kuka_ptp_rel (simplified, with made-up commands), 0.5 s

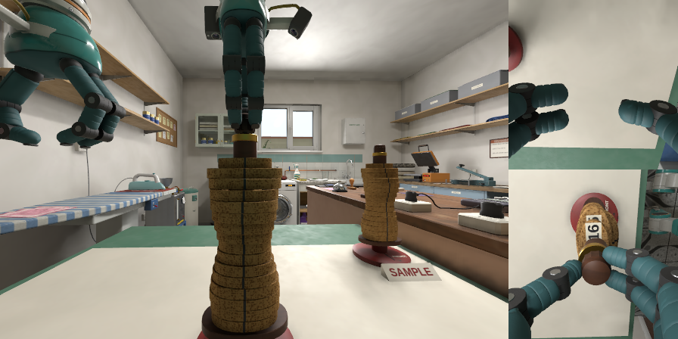R joints 132 43 -74 94 116 -98 -98, 416 5 300, 0 -2 -100, -100 -3 0, 16, tips 0 -17 145, 12 16 146, -12 17 146. L joints 131 83 -88 117 117 -93 -30, 409 230 263, -1 1 -100, 0 100 1, 38, tips 0 28 129, 12 -27 131, -12 -27 131. Torso joints 428. Base. Head -1 0. Camera 192 -2 236, 100 -2 0, -2 -100 0

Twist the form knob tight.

R: PTP_REL {A1 6.02, A2 1.49, A3 -8.24, A4 0.33, A5 4.92, A6 5.18, A7 57.57}
R: GRIP(1.6)
L: PTP_REL {A1 0.28, A2 0.00, A3 0.12, A4 -0.08, A5 0.11, A6 -0.22, A7 0.06}
L: GRIP(37.7)
SET_torso({t1 -1.1})
